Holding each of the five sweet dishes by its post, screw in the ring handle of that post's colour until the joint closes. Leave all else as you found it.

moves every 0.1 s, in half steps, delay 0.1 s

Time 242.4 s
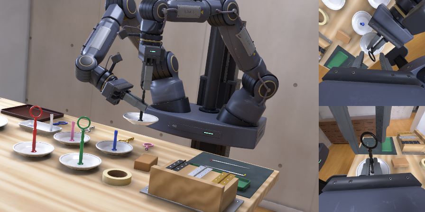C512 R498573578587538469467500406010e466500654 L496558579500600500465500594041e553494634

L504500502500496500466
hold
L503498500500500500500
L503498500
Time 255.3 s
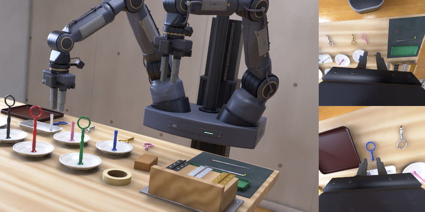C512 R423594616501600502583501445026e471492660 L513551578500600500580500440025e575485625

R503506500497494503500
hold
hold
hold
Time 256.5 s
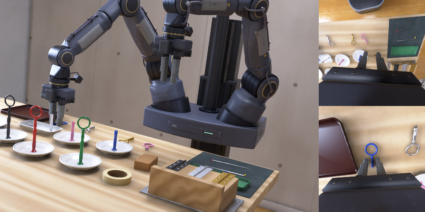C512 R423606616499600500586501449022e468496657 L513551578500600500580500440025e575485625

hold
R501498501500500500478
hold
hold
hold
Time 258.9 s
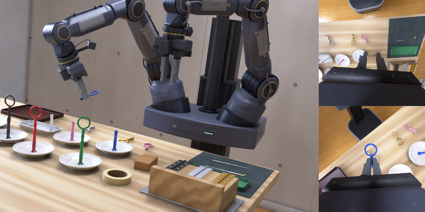C512 R451577608546586523544500410006e473499649 L513551578500600500580500440025e575486625

R604492458511546455500e498512489
R607492455507548454500
R605492455503548455500
R605492452500548455500
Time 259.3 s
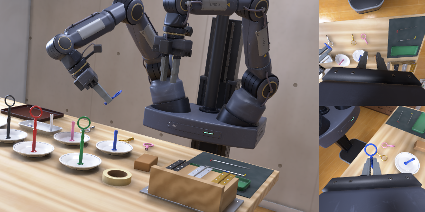C512 R474576598578562507509500400006e472501648 L513551578500600500580500440025e575485625

R599490452497548454500
R598488450493548456500
R593488451488548457500e498496507
R589486453485546457500e499500501
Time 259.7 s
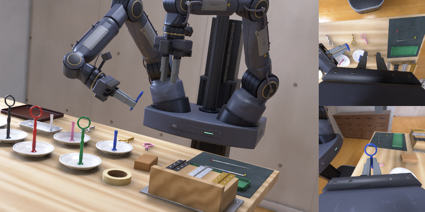C512 R492574589591538481480499402006e471500650 L513551578500600500580500440025e575485625

R580482458484544461500
R569480463483542466500
R551482473485534474500
R537486481488524481500
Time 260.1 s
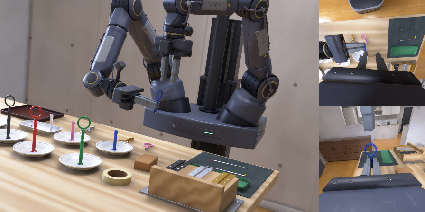C512 R510570579586506449449499414006e470500650 L513551578500600500580500440025e575485625

R522490489492516488500
R512494495
hold
hold
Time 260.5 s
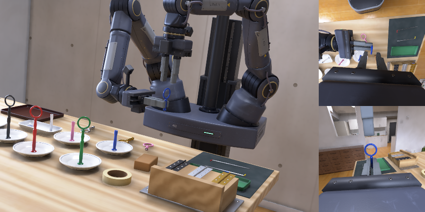C512 R514568577580497441441499420006e470501649 L513551578500600500580500440025e575485625

L503508503499500501495
L503520503
L503536503
L501548501
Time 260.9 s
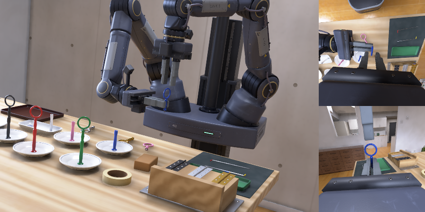C512 R514568577580497441441499420006e470501649 L513554578500600499580500440020e576485625

L501546501
L501536501
L501518501
L501506501
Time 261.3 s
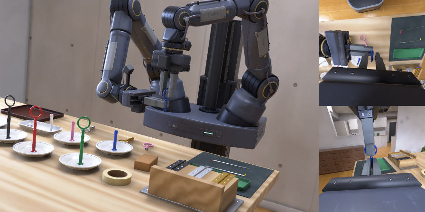C512 R514568577580497441441499420006e470501649 L513563578500600499580500440020e575486624

hold
L501498501500500500480
hold
L501500501
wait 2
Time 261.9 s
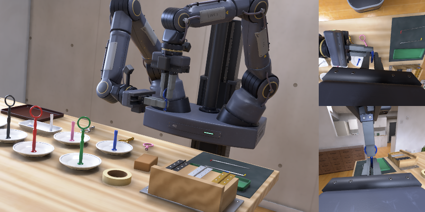C512 R513568577580497441441499420006e470501649 L513563578500600499580500440006e575487623

R504498502
hold
hold
R503498500500500500520 L501498501
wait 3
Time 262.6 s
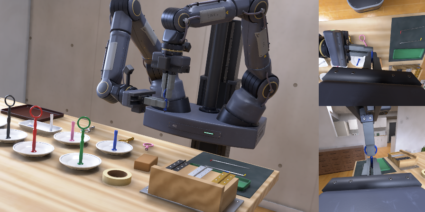C512 R514568577580497441441500420016e470501649 L513563578500600499580500440004e574487623

hold
hold
R497502505 L501490501
R487508512 L501476501
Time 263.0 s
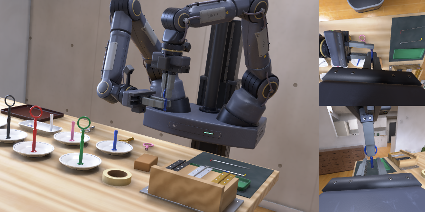C512 R514568577580497441441500420026e470501649 L513563578500600499580500440004e575487623

R478512520499500501508 L503460503
R472514522 L503448503
R468512515501502501500 L503452503500498500500
R465508499505504506500 L501472501500496500500
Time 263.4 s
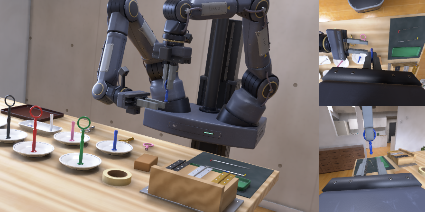C512 R509571580580497441440499420026e468502650 L513555578500600499580500440004e575486625

R453506483509508510500 L503490500500484500500
R437510471512512516500e507490505 L503498500500466500500
R419520463516518521500 L501498501500442500500
R403530458521520524500 L501498501500418500500
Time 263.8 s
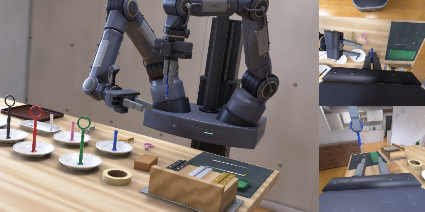C512 R497573576576508435435499424034e467501651 L513553578500600499589500455004e575485625

R405538459524522524500 L501498501500404500500
R418540466521520521500 L503498500500398500500
R442538474519518518500 L501500501501396501500
R463530485515514514500 L503500503500394503500
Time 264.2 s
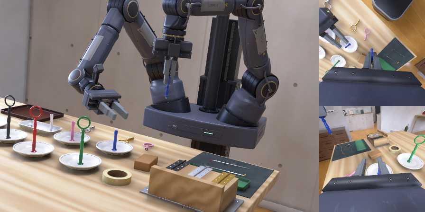C512 R479581568563530429425499433034e468501651 L513553578501600500598499522004e572485628

R482518492509508510500 L503498503499394501500
R493508498505504506500 L504496502500394500500
L503498500500394500500
R503500503 L501500501500394500500
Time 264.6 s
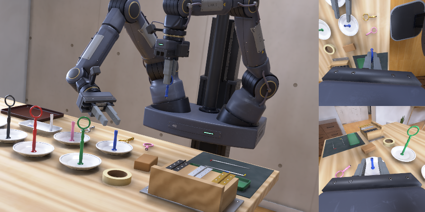C512 R475585567558538428422499437034e469501649 L513553578500600500556500583004e569484632

L501500501499394501500
L501498501499400501500
R503498500 L503498500499412501500
L503498500500434500500
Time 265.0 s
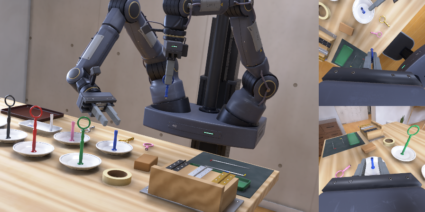C512 R475585567558538428422499437034e469501650 L513553578500600500487500599004e565485636

L503498503501456501500
L503498503500478500500
L501498501500492500500
L503500500
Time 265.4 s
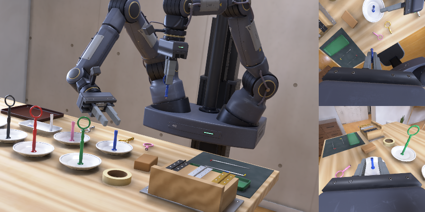C512 R475585567558538428422499437034e469501649 L513553578500600500460500592004e563485638

hold
hold
hold
R506504497500500500492
R510512491
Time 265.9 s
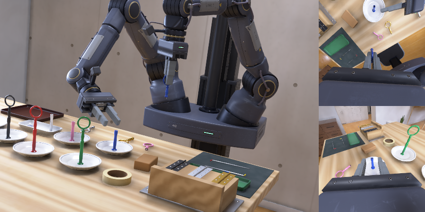C512 R475585567558538428422499437034e469501649 L513553578500600500460500592004e563485638

R518524481
R523532474
R523532474
R520526477e509524474
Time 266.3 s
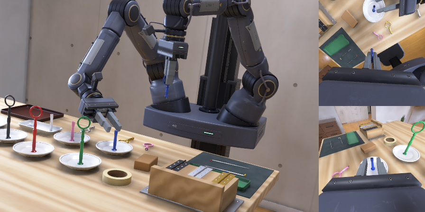C512 R478591562558538428422499437026e469506645 L513553578500600500460500592004e563485638

R512514487e508516482
R506504495
R503500500
hold
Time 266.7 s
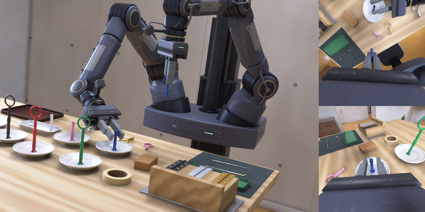C512 R480594560558538428422499437026e470508643 L513553578500600500460500592004e563485638

R503498503500500500474
hold
R501498501
hold
hold
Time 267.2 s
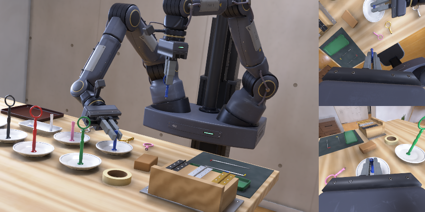C512 R480594560558538428422499437009e470508643 L513553578500600500460500592004e563485638

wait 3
R503490500
R504478502
R508452506
R515434516 L500498503
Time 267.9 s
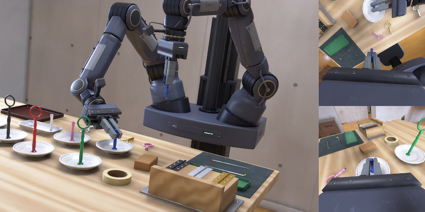C512 R480592560558538428422499437009e471507643 L513553578500600500460500592004e563485638

R529424530 L493498504
R544426541 L481498503
R555442553 L463498504
R560462559500500500500e526450550 L449500506
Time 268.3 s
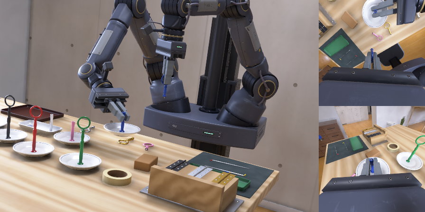C512 R486578565557538427422499438009e475495652 L511553578500600500460500592004e562486637

R554482554e521466535 L442502507
R543492542 L446502505
R525498526 L459502505
R513498512 L476502503
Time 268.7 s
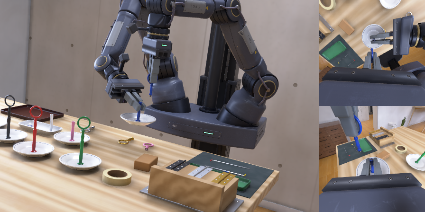C512 R497573576557538427422499438009e479487662 L498553579500600500460500592004e553494634

L489502502
hold
hold
hold
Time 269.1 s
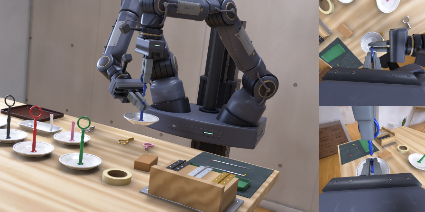C512 R497573577557538427422499438009e479486662 L496554579500600500460500592004e552495634

L504500502
L505504503
L504508504
L503510503
L501510501
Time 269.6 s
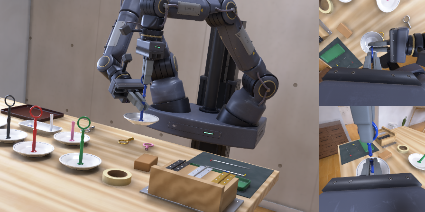C512 R497573577557538427422499438009e479487662 L496555579500600500460500592004e552494634

L503510500
L503510500
L501508501
L501508501
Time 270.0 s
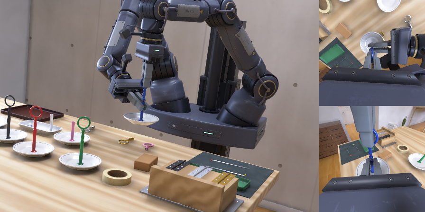C512 R497573577557538427422499438009e479487662 L496558579500600500460500592004e552495634

L504508502
L504506502
R501496501 L503496500
L501496501
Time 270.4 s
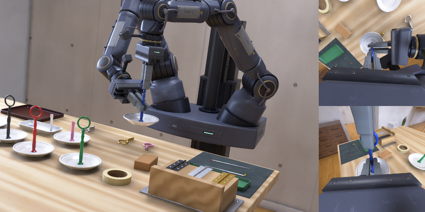C512 R497574577557538427422499438009e479487662 L496558579500600500460500592004e552495634

hold
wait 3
L504500502
L504500502500508500500
L504500502500546500500
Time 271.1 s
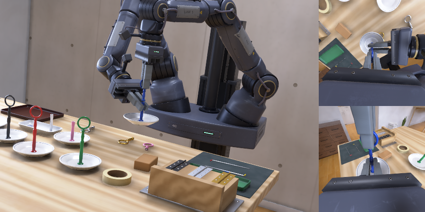C512 R497574577557538427422499438009e479487662 L496558579500600500460500592004e552495634

L503500500500588500500
L503500500500612500500
L503500500500614500500
L504500502500618500500
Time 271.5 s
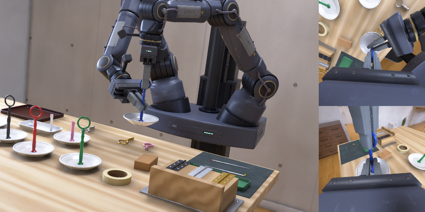C512 R497574577557538427422499438009e479487662 L496558579500600500520500598004e555494631

L504500502500620500500
L504500502500618500500
L504500502500616500500
L504500502499618499500
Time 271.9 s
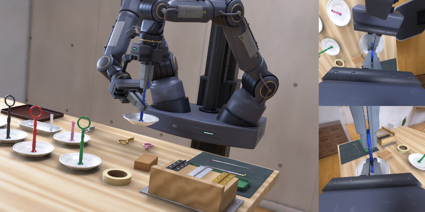C512 R497574577557538427422499438009e479487662 L496558579500600500581500559004e557494629

L503500503499616499500
L503500503499618499500
L504502502501620499500
L504500502501618499500
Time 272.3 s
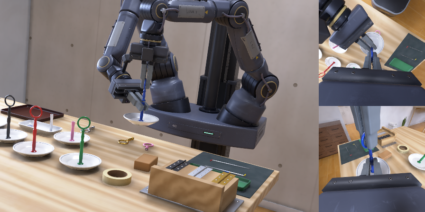C512 R497574577557538427422499438009e479487662 L496558579500600499598500479004e560494625

L504500502500618497500
L504500502499616499500
L504500502499616499500
L504500502500618497500
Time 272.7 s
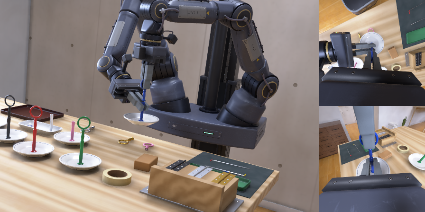C512 R497574577557538427422499438009e479487662 L496558579499600499540500409004e564495620

L504500502500616497500
L504502502500616497500
L504502502499618499500
L504500502499618499500
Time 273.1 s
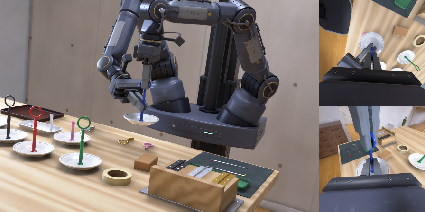C512 R497574577557538427422499438009e479487662 L496558579500600500459499409004e566496617

L504500502499616499500
L503500500500616497500
L503502500500616497500
R501498501 L503502500500616500500
